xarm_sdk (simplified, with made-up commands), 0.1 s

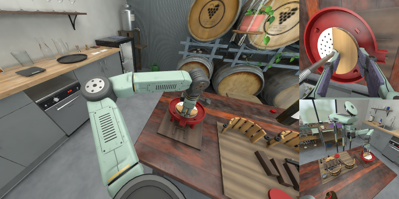R 649 -215 129, 26 -12 -96, -87 40 -29, 44. Base. Head 0 40. Camera 241 0 554, 77 0 -64, 0 -100 0
arm.set_servo_cartesian([649.1, -215.5, 129.0, -163.3, -0.2, -115.0])
arm.set_gripper_position(311)
base.move(0.0, 0.0, 0.0)
head.move(0.0, 40.0)

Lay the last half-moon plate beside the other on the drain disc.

arm.set_servo_cartesian([649.1, -215.5, 132.0, -163.3, -0.2, -115.0])
